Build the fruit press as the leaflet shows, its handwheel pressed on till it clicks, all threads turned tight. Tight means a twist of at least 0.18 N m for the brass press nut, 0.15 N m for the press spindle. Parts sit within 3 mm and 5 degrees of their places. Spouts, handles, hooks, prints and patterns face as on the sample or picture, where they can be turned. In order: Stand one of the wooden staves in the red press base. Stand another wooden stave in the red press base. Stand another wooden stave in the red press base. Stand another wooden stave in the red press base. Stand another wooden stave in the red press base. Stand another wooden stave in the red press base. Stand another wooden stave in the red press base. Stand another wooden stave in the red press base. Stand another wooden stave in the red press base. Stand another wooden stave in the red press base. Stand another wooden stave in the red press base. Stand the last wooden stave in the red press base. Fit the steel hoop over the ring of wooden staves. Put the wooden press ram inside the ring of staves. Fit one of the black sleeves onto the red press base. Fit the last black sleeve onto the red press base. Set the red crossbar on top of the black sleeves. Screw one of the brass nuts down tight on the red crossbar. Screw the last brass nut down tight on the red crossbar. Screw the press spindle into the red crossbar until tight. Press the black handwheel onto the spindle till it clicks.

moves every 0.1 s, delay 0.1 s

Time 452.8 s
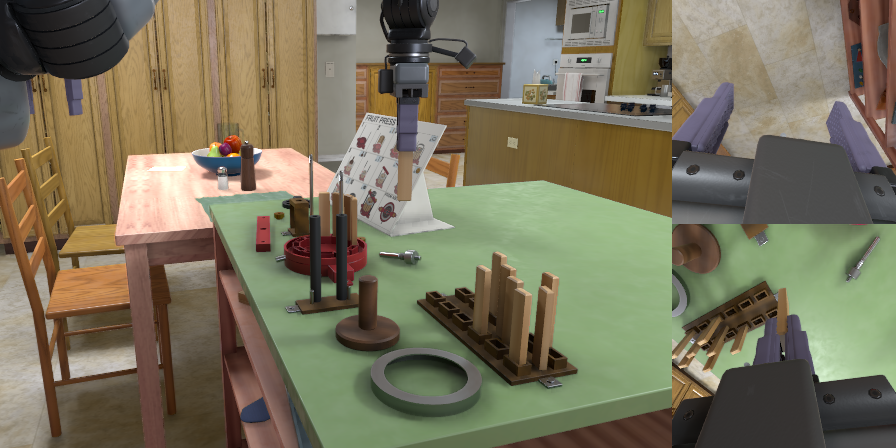C515 R528535482500600500496500600008e458446495 L364525532500600499598500480094e305415496

R488494519500482500500
R487495519500482500500
R488496520500481500500
R488497520501481501500e488496502
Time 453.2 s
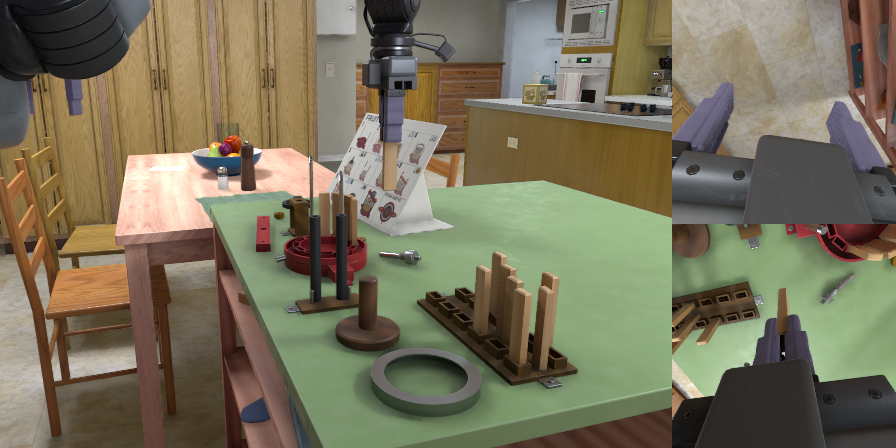C515 R522532491500600500469500595008e451444497 L364525532500600499598500480094e305415496

R488498519501482501500e488491498
R488498519500482500500e487495501
R487500520500481500500
R487502520500481500500
